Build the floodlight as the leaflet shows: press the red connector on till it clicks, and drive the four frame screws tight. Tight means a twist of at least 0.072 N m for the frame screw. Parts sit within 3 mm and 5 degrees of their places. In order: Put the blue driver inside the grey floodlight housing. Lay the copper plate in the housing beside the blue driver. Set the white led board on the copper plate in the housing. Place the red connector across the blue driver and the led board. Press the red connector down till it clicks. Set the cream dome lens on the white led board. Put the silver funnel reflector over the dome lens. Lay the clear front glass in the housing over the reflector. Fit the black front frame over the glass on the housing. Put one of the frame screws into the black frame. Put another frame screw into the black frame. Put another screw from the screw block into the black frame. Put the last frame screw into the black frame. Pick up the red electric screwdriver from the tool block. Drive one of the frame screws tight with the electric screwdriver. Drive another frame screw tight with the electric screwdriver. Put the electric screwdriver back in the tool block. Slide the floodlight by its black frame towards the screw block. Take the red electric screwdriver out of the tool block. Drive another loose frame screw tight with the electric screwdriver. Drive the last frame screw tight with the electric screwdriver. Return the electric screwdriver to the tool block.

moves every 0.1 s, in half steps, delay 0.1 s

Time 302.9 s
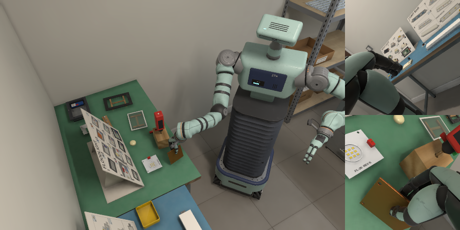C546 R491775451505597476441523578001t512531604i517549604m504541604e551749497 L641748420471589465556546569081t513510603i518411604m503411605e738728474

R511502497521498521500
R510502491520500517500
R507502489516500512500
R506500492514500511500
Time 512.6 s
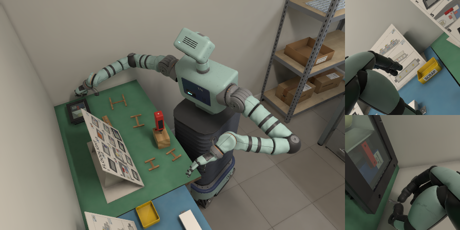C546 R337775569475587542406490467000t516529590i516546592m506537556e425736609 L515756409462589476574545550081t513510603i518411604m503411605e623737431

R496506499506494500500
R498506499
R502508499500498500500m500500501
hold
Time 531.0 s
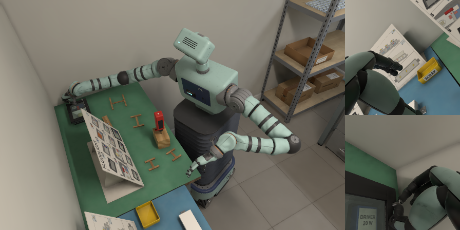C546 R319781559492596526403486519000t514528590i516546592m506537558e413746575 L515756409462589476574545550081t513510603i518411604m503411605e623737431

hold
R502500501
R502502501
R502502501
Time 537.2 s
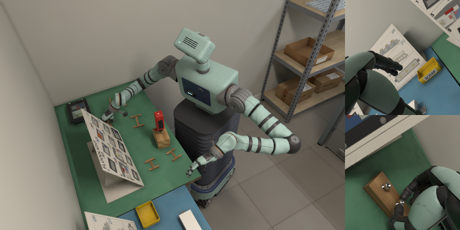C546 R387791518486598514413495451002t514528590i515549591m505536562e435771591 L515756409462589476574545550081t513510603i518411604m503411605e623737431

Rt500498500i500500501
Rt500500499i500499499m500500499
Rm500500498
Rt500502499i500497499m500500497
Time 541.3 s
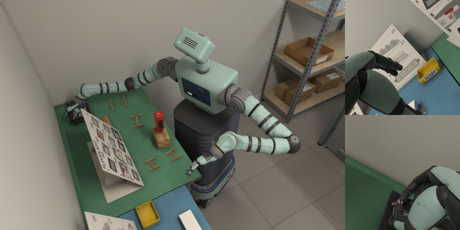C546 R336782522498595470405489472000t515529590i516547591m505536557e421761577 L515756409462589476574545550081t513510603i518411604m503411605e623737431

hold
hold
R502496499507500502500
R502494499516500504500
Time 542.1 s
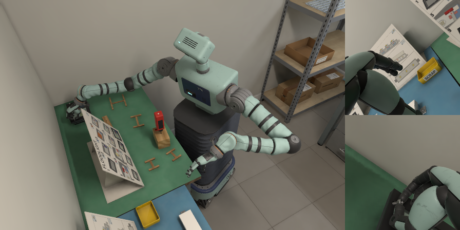C546 R336782522494599487405490470000t514529590i516547591m505536557e420759575 L515756409462589476574545550081t513510603i518411604m503411605e623737431

R503494497529500508500
R501494498527500507500
R501494498520500504500
R502496499516500504500
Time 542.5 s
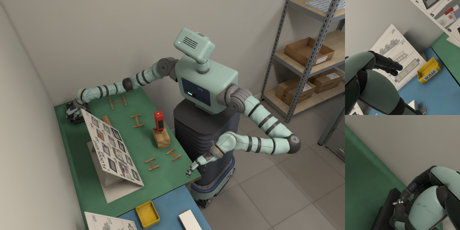C546 R336781521488599512406493468000t514529590i516547591m505536557e418757571 L515756409462589476574545550081t513510603i518411604m503411605e623737431

R502500499
R502502499
R502502501
hold
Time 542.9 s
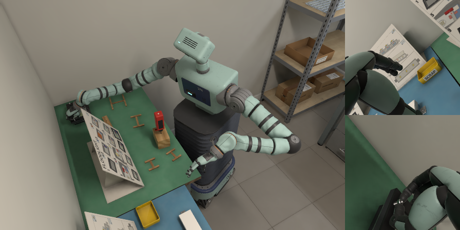C546 R336782521487598517406493468000t514529590i516547591m505536557e418757570 L515756409462589476574545550081t513510603i518411604m503411605e623737431

Rt500501500i500499500
Rt500499500i500501500
Rt500498500i500502500
Rt500498500i500502500
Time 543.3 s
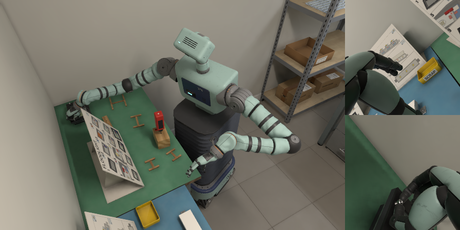C546 R336782521487598517406493468001t514528590i515547592m505536557e418757570 L515756409462589476574545550081t513510603i518411604m503411605e623737431

Rt500497500i500503500
Rt500496500i499504500
Rt500498500
Ri499503500m500500502
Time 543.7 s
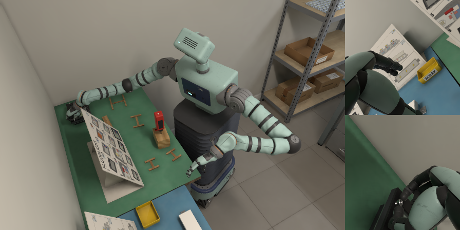C546 R336782521487598517406493468006t514525590i515551591m505536557e418757570 L515756409462589476574545550081t513510603i518411604m503411605e623737431

Rt501500500i500502500m500499503
Ri500502500m500500504
Rm500500502
Rm500501501
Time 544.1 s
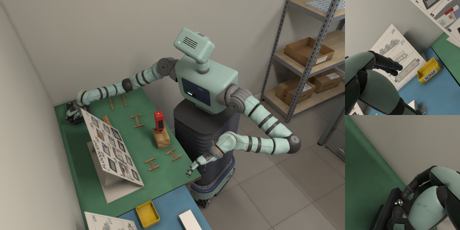C546 R336782521487598517406493468008t514525590i515554592m505536561e418757570 L515756409462589476574545550081t513510603i518411604m503411605e623737431

hold
Rm500500501
R502496501
R502488501
R502476501
R502462501
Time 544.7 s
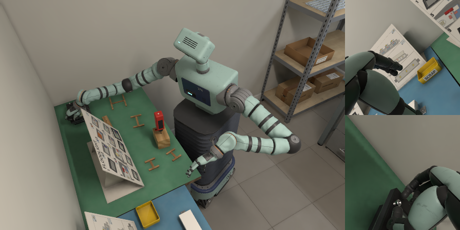C546 R336781521487598517406493468008t515525590i515555592m505536562e418757570 L515756409462589476574545550081t513510603i518411604m503411605e623737431

R509456502500498500500
R535464500497486497500t500500501
R566478497492476494500
R586490495489470493500
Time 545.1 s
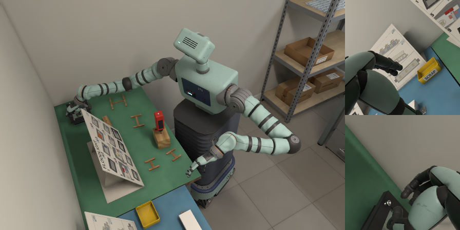C546 R344773521487598513409494459008t515524591i515555592m505536562e419757575 L515756409462589476574545550081t513510603i518411604m503411605e623737431

R596500494489466491500
R602510493491472492500
R605518488494480493500
R606528483498490494500e537538520
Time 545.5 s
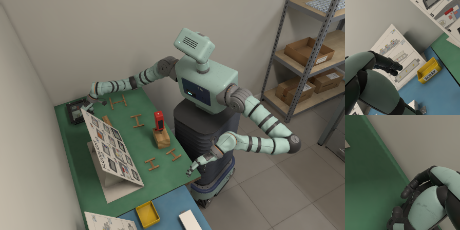C546 R366775518489599504419494441008t515524591i515555592m505536562e426765585 L515756409462589476574545550081t513510603i518411604m503411605e623737431

R603536480501500496500e537542506
R593540476504510499500e536540494
R581540478506518500500
R563532481504516501500
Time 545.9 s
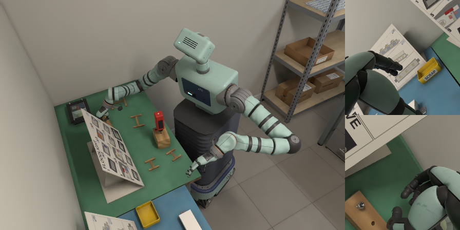C546 R384783514490599507417495445008t515524591i515555592m505536562e433772586 L515756409462589476574545550081t513510603i518411604m503411605e623737431

R544522487504512501500
R524510495
hold
hold
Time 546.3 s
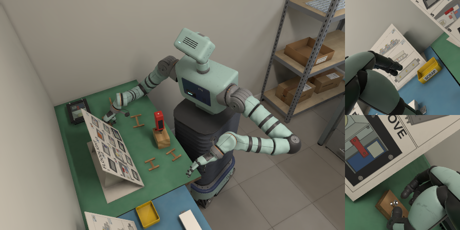C546 R392787512490599510413496451008t515524591i515555592m505536562e437777583 L515756409462589476574545550081t513510603i518411604m503411605e623737431

R500498500
hold
R496504499
R493510498
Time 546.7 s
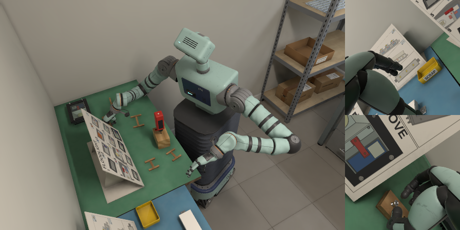C546 R391788511490599510413496451008t515524591i515555592m505536562e437777583 L515756409462589476574545550081t513510603i518411604m503411605e623737431

R494508500
R498506501
R501508502
R502506501
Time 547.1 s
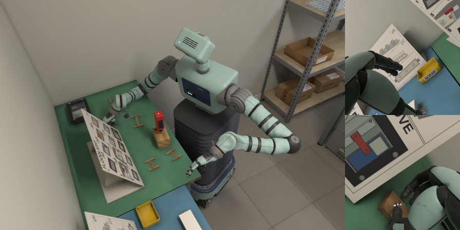C546 R391790511490599510413496451008t515524591i515555592m505536562e437777583 L515756409462589476574545550081t513510603i518411604m503411605e623737431

R501502502
R501500502499500498500
hold
hold
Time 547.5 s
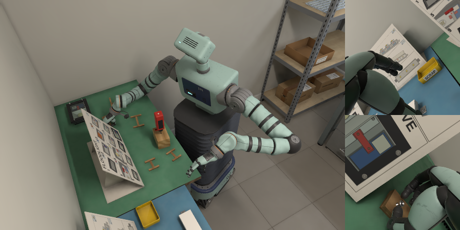C546 R391791511491599510413497451008t514525590i515555591m505536562e438777583 L515756409462589476574545550081t513510603i518411604m503411605e623737431

Rt500502500i500497500
Rt500504500i500495500
hold
Ri500495500
Ri500495500
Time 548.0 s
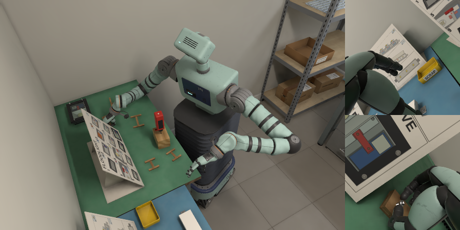C546 R391791511491599510413497451003t514528590i515551591m505536562e438777583 L515756409462589476574545550081t513510603i518411604m503411605e623737431

Rt500501500
Rt500498500
Rt500500499i500499499
Rm500500498
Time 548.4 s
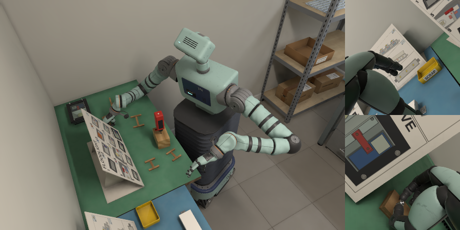C546 R391791511491599510413497451001t514528590i515548592m505536562e438777583 L515756409462589476574545550081t513510603i518411604m503411605e623737431

Rt500502499i500498499
Rm500500497
hold
Rm500500498
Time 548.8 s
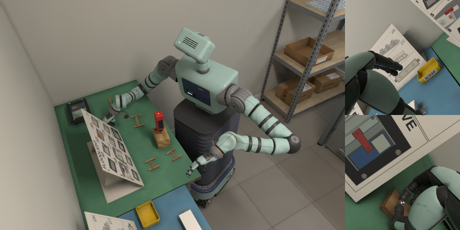C546 R391791511491599510413497451001t514528590i515548591m505536559e438777583 L515756409462589476574545550081t513510603i518411604m503411605e623737431

hold
R500492500m500501499
R502486499
R502484501
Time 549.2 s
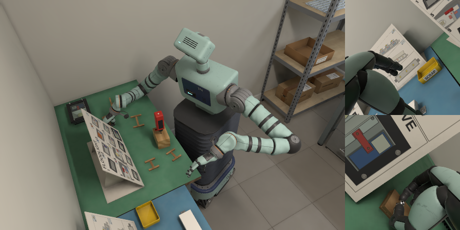C546 R391790511491599510413497451001t514528590i516547591m505536558e437777583 L515756409462589476574545550081t513510603i518411604m503411605e623737431

R501480502
R501466502t501502500
R495452506498502501500
R470446519489506499500i500498500
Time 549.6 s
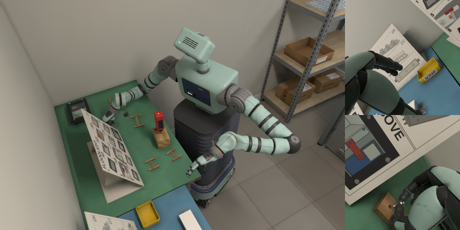C546 R391784511491599510413497451001t515529590i515547591m505537557e435776581 L515756409462589476574545550081t513510603i518411604m503411605e623737431

R443444534480510497500
R423448544474512497500
R413458551472514496500t500502499
R408472555469514495500i501497499
